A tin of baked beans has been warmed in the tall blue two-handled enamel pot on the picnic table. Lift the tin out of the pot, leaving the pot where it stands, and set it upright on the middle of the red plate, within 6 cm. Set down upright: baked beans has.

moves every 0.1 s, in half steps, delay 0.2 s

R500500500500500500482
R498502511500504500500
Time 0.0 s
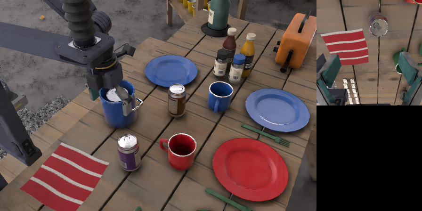C545 R467632380500600500585500447096e411528395

R495508527500510500500
R494514552500516500500
R493520571500522500500
R489524583500528500500
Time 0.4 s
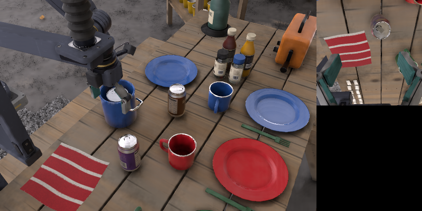C545 R467633386500600500581500441087e410528398

R489524590500530500500
R490526592502530499500
R489528590502528499500
R488534588502528499500
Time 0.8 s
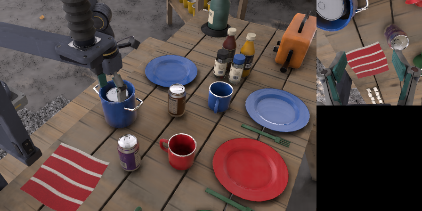C545 R465638403500600499568499427078e410529404

R490540585503528501500
R490548576501526502500
R493556565500522500500
R496554544502514499500
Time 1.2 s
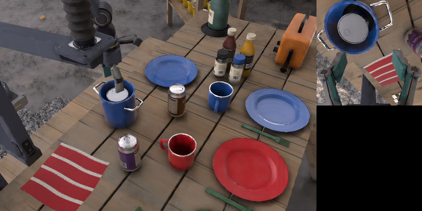C545 R462646422500600500551500414078e413533414

R498544522502506499500
R498528507
hold
hold
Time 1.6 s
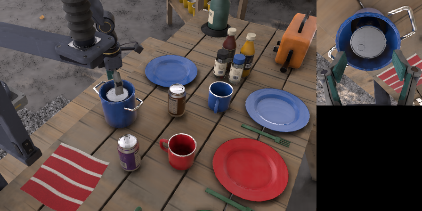C545 R461657431500600500542500409078e418539423

R500502500
R503518503
R504534505
R503540503
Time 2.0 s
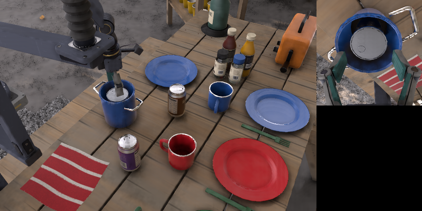C545 R461659431500600500543500410078e419540423

R502540499
R500536500
R500528500
R500516500
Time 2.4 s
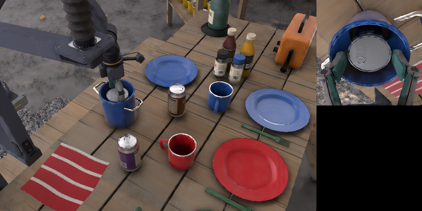C545 R462667431500600500543500410078e424545425

hold
hold
R500498500500500500460
R500498500500500500460
R500500500500500500460
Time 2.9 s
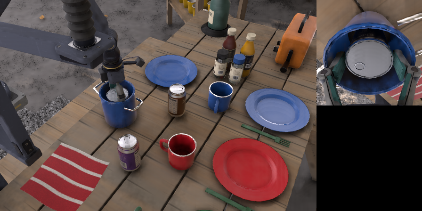C545 R462670431500600500543500410078e427548425

hold
hold
R500500500500500500460
R500500500500500500490
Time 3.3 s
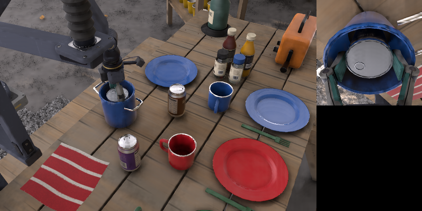C545 R462670431500600500543500410074e427548425

R500500500500500500490
R500500500500500500490
hold
R500496500
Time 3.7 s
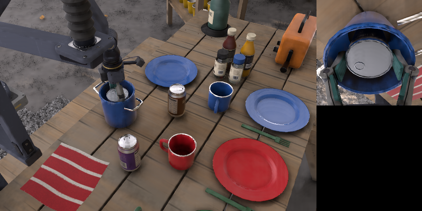C545 R462670431500600500543500410073e427548425

R500478500
R501454502
R501426502
R502402499
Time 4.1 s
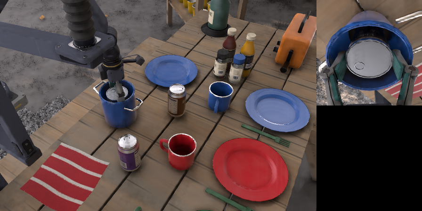C545 R462667431500600500543500410073e426546425

R500394500
R504396499
R523402493500502500500
R544416486500506500500
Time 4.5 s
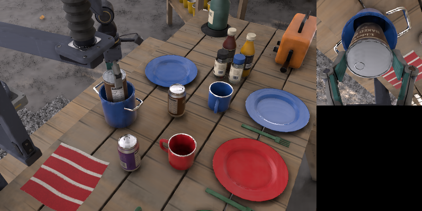C545 R462646431500600500543500410073e414536421

R570444476500508500500
R590470466501510497500
R597488463501510497500
R600498464499510498500
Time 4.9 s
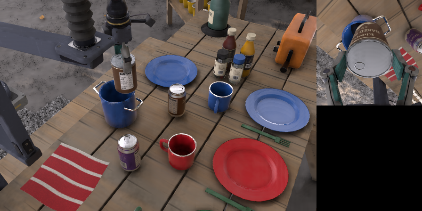C545 R473631427499600500538500408073e411533416

R599504467499510498500
R598508465499510498500
R598514465499510498500
R596522466501510497500
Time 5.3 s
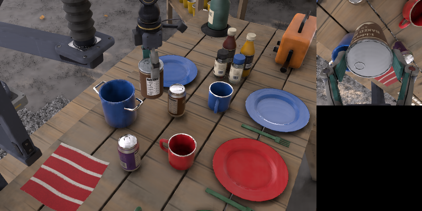C545 R495631419499600500531500405073e426542416

R593534469501510497500
R589546468499510498500
R575562473499508498500
R561576479501506497500
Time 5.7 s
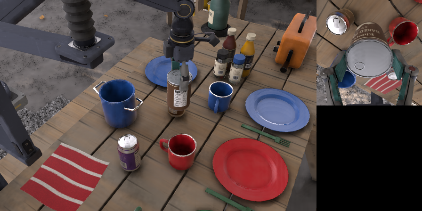C545 R516638412499600500524500403073e443559412

R541588489501504497500
R521590494
R508572499
R503548501
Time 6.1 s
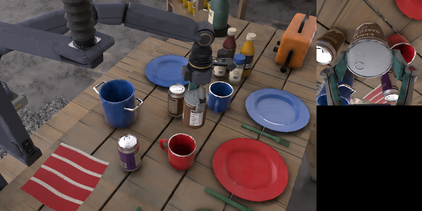C545 R528658407499600500520500402073e455585406

R501522502
R501506502
hold
hold
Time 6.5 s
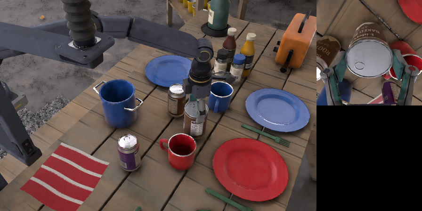C545 R528665407500600500520500402073e456589406

R498508501
R500518500
R500524500
R500520500
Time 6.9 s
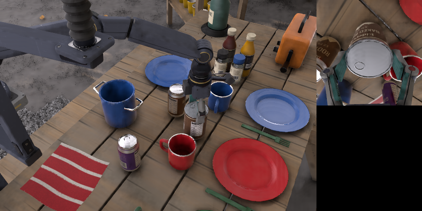C545 R528668408500600500520500402073e456590406

R500514500
R500510500500500500514
hold
hold
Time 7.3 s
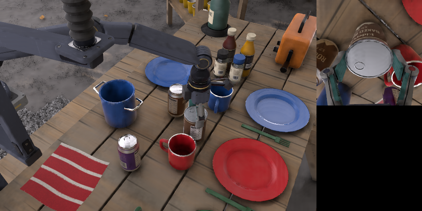C545 R528671408500600500520500402073e457593406

hold
hold
hold
R500502500499500498500
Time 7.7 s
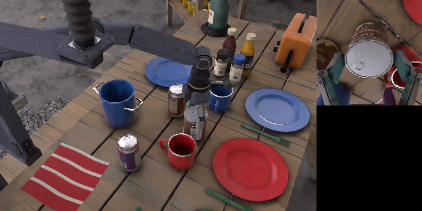C545 R528671408500600500520500402087e457593406

R502502499501500491500
R503504501504500481500e487446522
R503504501506500472500
R504504500506500466500
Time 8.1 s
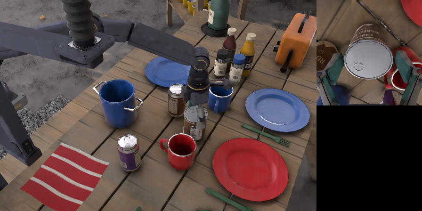C545 R528672407505600501520500402087e456590406

R503504501506500466500
R503506501508500465500
R502506499507500463500
R502504499505500464500
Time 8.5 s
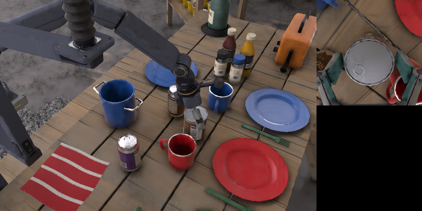C545 R529673408529595506520500402087e452576409

R502504499505500464500
R504506499506502466500
R506500498506502470500e505508423
R504498499505500474500e503510463
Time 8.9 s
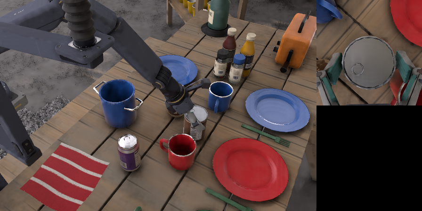C545 R529675408554583510520500402087e451569397

R503502503507498478500e503510484
R503504501505500479500e505514492
R501502502505500479500e505514496
R501502502503500486500e504510499
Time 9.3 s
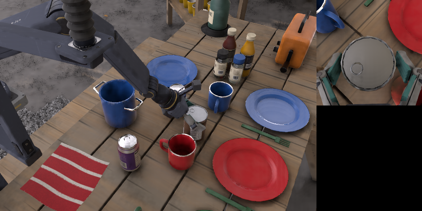C545 R530675408569571514519500402087e452571387

R500502500502500493500e502506499
hold
R500500500500500500460
R500500500501500502460
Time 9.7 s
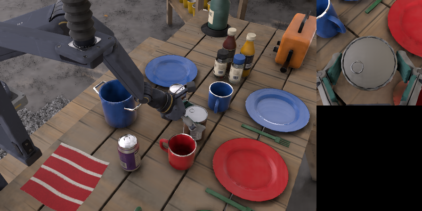C545 R530675408575564515519500402087e453574386

R500500500500500500460
hold
R500500500
R500500500500500500460
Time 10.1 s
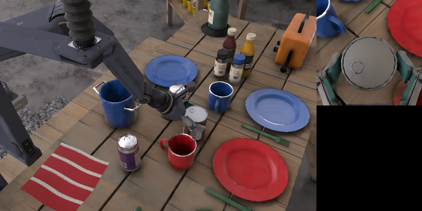C545 R530675408575564515519500402087e453574386

R500500500500500500460
R500500500500500500460
R500500500500500500490
R500500500500500500490
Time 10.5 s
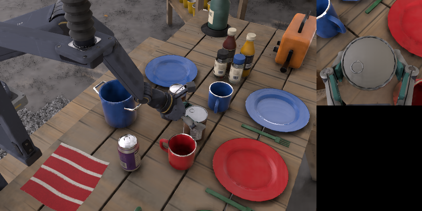C545 R530675408575564515519500402073e453574386

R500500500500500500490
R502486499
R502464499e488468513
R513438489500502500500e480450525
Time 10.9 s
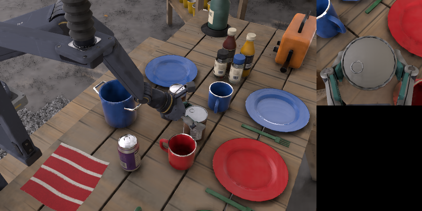C545 R530675408575564515519500402073e453574386

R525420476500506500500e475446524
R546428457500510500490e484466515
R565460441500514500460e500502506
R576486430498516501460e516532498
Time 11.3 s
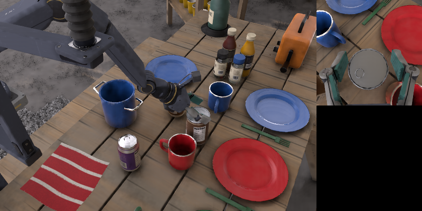C545 R534661404576564513516501401075e449565390

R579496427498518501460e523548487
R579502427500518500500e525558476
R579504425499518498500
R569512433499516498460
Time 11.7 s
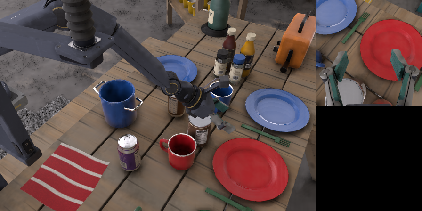C545 R551657389576565503504500400072e451569388

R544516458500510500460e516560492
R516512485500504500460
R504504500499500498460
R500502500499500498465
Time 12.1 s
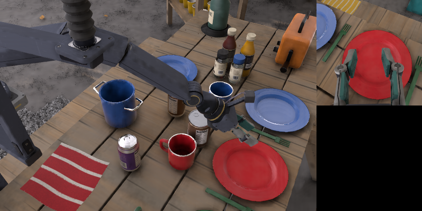C545 R563659378576565496495500400039e456584383

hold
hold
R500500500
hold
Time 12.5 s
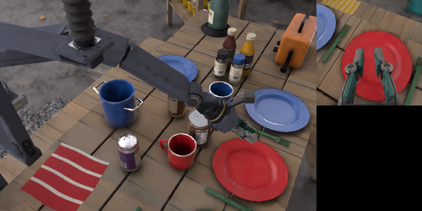C545 R563660378577564496495500400014e456584384

R498500501500500500540
R483498513500498500540
R466496528500496500540
R450494543500494500540
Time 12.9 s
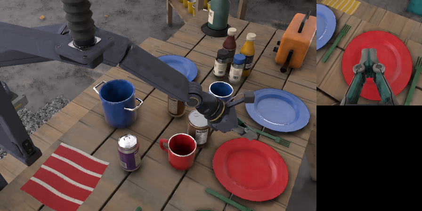C545 R563660378577564496495500400000e456584384

R439494553500492500540
R431498556500492500540
R430504559501492502540
R431510556501492502540e483464534
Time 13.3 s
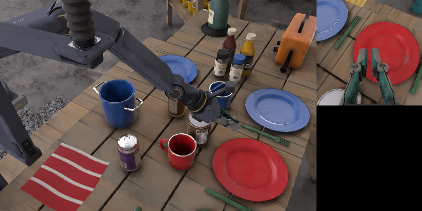C545 R551658388577564500500500400012e453573388

R433514555500492500540e484472538
R445516547500492500540e490482530
R460514535501494502540
R477508519501496502540
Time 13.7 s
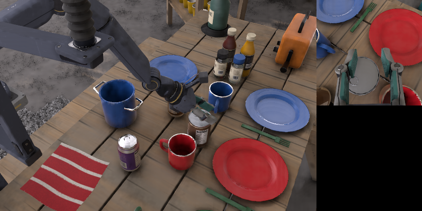C545 R535661401577564505507500400052e448563396

R493502505500500500532
R500500500500500500500
hold
hold
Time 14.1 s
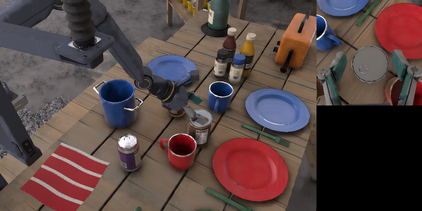C545 R532662404577564506508500400082e448562398

R504518500
R508536499
R508544499
R508546499
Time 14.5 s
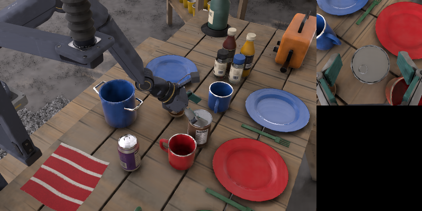C545 R532665404576564506508500400092e448564398

R506544498
R502536499
R500520500
hold
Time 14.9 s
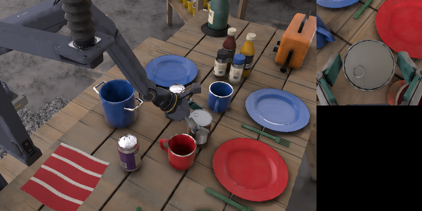C545 R534674403576564506508500400092e452572398

hold
R500500500500500500460
R500500500500500500460
R500500500500500500460
hold
R500500500500500500460
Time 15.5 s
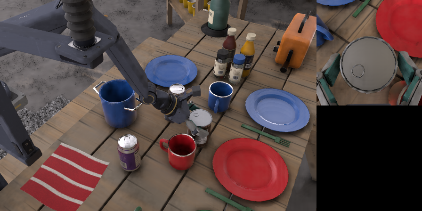C545 R534676403576564506508500400092e453574398

R500500500500500500460
R500500500500500500460
R500502500500500500490
R500500500500500500490
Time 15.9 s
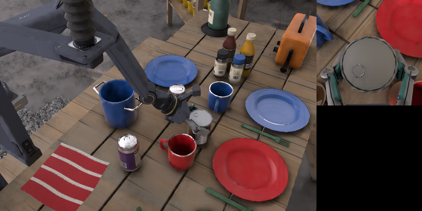C545 R534676403576564506508500400072e453574398

R500500500500500500490
R500498500
R502480499
R506458493
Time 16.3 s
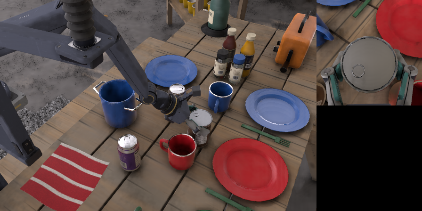C545 R534676403577564506508500400072e453574398

R529440476500504500500
R552440457500508500500
R567458440499510498500
R575482433499512498500
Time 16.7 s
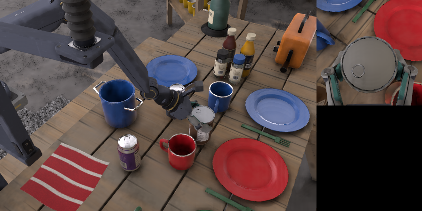C545 R536669401576565505507500400072e452570396

R578496430500512500500
R578498430499512498500
R578502430499512498500
R573510438499510498500
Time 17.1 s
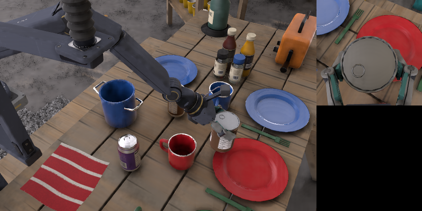C545 R553664387576565499498500400072e454576389

R551518455501506497500
R529522474501504497500
R515514488
hold
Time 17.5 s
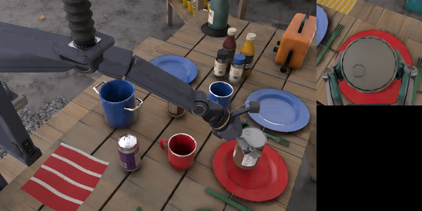C545 R568666374576565494491500400072e458596383

hold
hold
hold
R498510501
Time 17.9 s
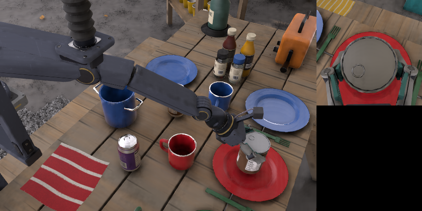C545 R569668372576564493490500400072e458602383

R498522501
R500526500
R500520500
R500514500
R500508500
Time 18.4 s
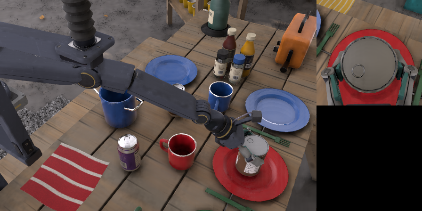C545 R569672372576564493490500400072e458606383

hold
hold
R500502500500500500521
hold
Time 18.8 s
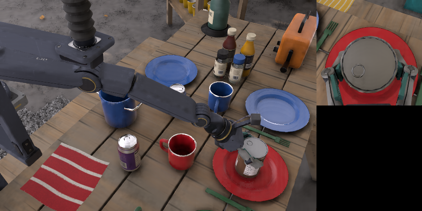C545 R569674372576564493490500400072e458608383

hold
hold
hold
R500502500
hold
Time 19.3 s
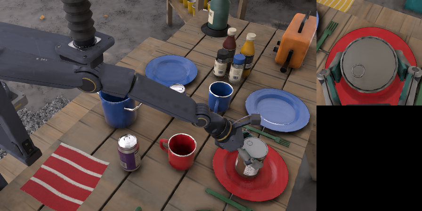C545 R569675372576564493490500400083e458609383

hold
R498496501
R490482502
R479464501
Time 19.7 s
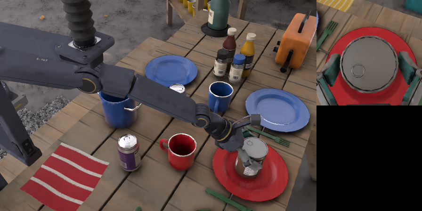C545 R569675372576564493490500400093e458608383

R467440504
R456424504
R455416504
R456420504
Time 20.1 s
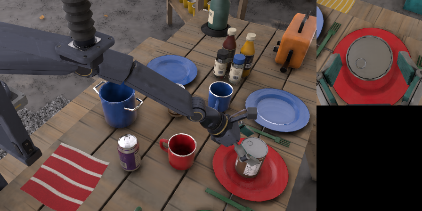C545 R565667373577564493490500400093e457593383

R465436505
R477458502
R488478502
hold
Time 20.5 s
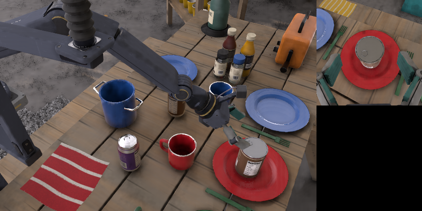C545 R556650374577564493490500400093e452570384

hold
hold
hold
hold
